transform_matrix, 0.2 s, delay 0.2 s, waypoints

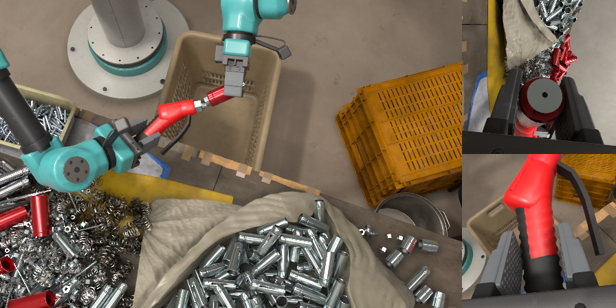R 777 -95 897, -21 87 -45, 96 27 6, 36. L 778 110 927, 78 -48 -41, 32 -26 91, 33. Camera 1161 -100 1828, -27 15 -95, 43 90 2
right matrix: -0.174 0.961 -0.214 0.777 0.415 0.268 0.869 -0.095 0.893 0.062 -0.446 0.897; gripper: 0.036
left matrix: 0.541 0.319 0.778 0.778 0.839 -0.264 -0.475 0.110 0.053 0.910 -0.411 0.927; gripper: 0.033

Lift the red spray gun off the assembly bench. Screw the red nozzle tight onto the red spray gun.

right matrix: -0.174 0.961 -0.215 0.777 0.410 0.269 0.871 -0.093 0.895 0.063 -0.441 0.898; gripper: 0.026
left matrix: 0.539 0.321 0.779 0.784 0.841 -0.262 -0.474 0.108 0.052 0.910 -0.411 0.924; gripper: 0.000
